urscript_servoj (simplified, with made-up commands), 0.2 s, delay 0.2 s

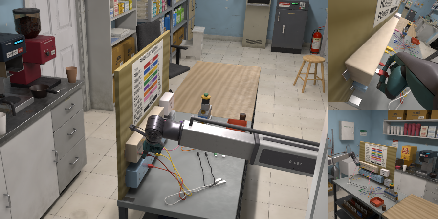R joints -8 99 250 -34 -90 104, 832 9 182, 29 8 -95, -4 -99 -10, 0, tips 18 36 104, 21 59 104, 7 33 70, -8 28 63, -17 31 56. Torso joints 628. Base. Camera 385 1385 1028, 24 -89 -40, -96 -27 2
servoj([-0.1435, 1.7228, 0.250, -0.5915, -1.5632, 1.8210])
rq_move(255)
set_thumb([0.018, 0.036, 0.104])
set_index([0.021, 0.059, 0.104])
set_middle([0.007, 0.033, 0.070])
set_ring([-0.008, 0.028, 0.063])
set_little([-0.017, 0.031, 0.056])
set_torso([0.628])
set_base([0.000, 0.000, 0.0000])

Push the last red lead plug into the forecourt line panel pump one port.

servoj([-0.1476, 1.7188, 0.250, -0.6037, -1.5250, 1.8819])
set_thumb([0.021, 0.053, 0.093])
set_index([0.023, 0.042, 0.093])
set_middle([0.007, 0.033, 0.069])
set_ring([-0.008, 0.029, 0.063])
set_little([-0.016, 0.031, 0.056])
set_base([0.000, 0.000, 0.0003])
